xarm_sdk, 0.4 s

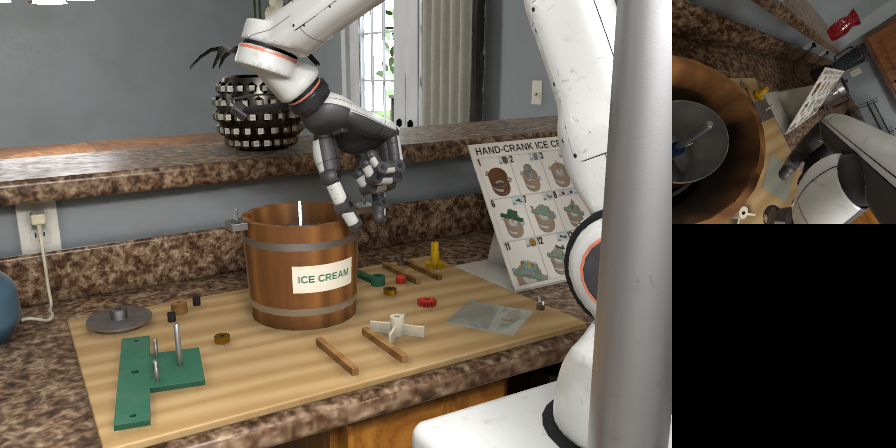R 542 38 198, -29 -11 -95, 38 -93 -1, 23, tips 21 35 176, 22 97 178, 9 62 105, -14 57 94, -30 56 84. Base. Camera -346 516 430, 88 -42 -24, -44 -90 -3
arm.set_servo_cartesian([542.3, 38.0, 198.4, -179.4, 18.2, 22.3])
arm.set_gripper_position(142)
arm.move_thumb(20.9, 35.5, 176.5)
arm.move_index(21.8, 97.1, 178.0)
arm.move_middle(9.0, 62.1, 105.3)
arm.move_ring(-14.2, 56.8, 93.9)
arm.move_little(-30.0, 55.6, 84.2)
base.move(0.0, 0.0, 0.0)

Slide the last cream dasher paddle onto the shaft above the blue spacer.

arm.set_servo_cartesian([506.4, 24.7, 139.7, -179.6, 8.2, 9.1])
arm.set_gripper_position(141)
arm.move_thumb(21.1, 36.3, 176.5)
arm.move_index(21.1, 96.3, 177.9)
arm.move_middle(8.8, 61.4, 105.0)
arm.move_ring(-14.3, 56.8, 94.0)
arm.move_little(-29.7, 55.7, 84.0)
base.move(-0.1, 0.0, 0.0)
